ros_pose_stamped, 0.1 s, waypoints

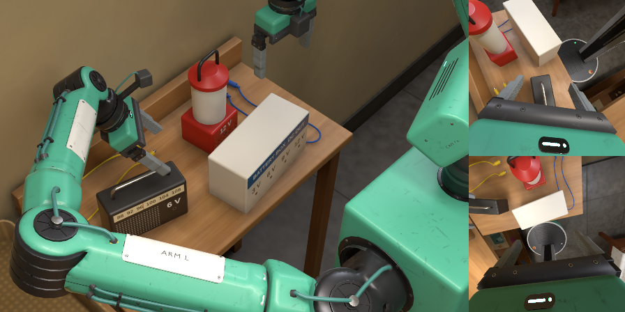R 493 -88 334, 0 0 -100, 0 -100 0, 110. L 573 157 203, -32 -49 -81, -84 54 1, 96. Base. Camera -211 737 1311, 46 -46 -76, -70 -71 1
right_pose: {position: {x: 0.4930, y: -0.0879, z: 0.3341}, orientation: {x: 1.000, y: 0.000, z: -0.001, w: 0.001}}
right_gripper: {position: 0.1100}
left_pose: {position: {x: 0.5731, y: 0.1569, z: 0.2026}, orientation: {x: 0.457, y: -0.835, z: 0.143, w: 0.273}}
left_gripper: {position: 0.0960}
base: {forward: 0.0000, left: 0.0000, turn_left: 0.000}

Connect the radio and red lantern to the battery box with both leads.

right_pose: {position: {x: 0.4931, y: -0.0871, z: 0.3341}, orientation: {x: 1.000, y: 0.000, z: -0.001, w: 0.000}}
left_pose: {position: {x: 0.5864, y: 0.1302, z: 0.1915}, orientation: {x: 0.501, y: -0.793, z: 0.187, w: 0.291}}
base: {forward: 0.0001, left: -0.0004, turn_left: 0.000}
